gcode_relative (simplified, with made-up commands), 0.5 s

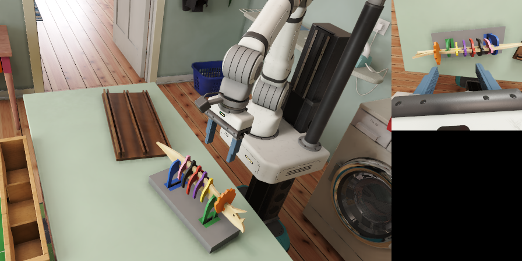R 453 271 273, 1 1 -100, 20 -98 0, 70. Camera 876 767 770, -46 -67 -58, -87 46 16

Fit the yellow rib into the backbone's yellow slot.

M2
